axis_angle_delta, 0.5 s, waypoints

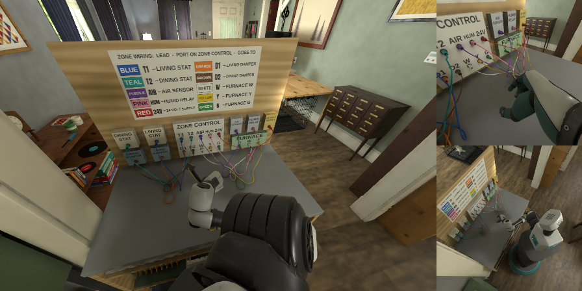R 276 -452 988, 56 -28 -78, -41 -91 3, 27, tips 15 18 124, 15 76 125, 6 43 74, -10 40 66, -22 39 59. Base. Head -63 39. Camera 28 -81 1557, 35 -69 -63, -89 -45 0

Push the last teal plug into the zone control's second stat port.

position: -4.1 2.5 -1.7; rotation: 0.49 0.41 0.77 6.0; thumb: 0.0 -0.1 0.0; index: 0.0 0.0 0.0; middle: 0.0 0.0 0.0; ring: 0.0 -0.1 0.1; little: 0.1 0.0 0.0
base: 0.0 0.0 0.0
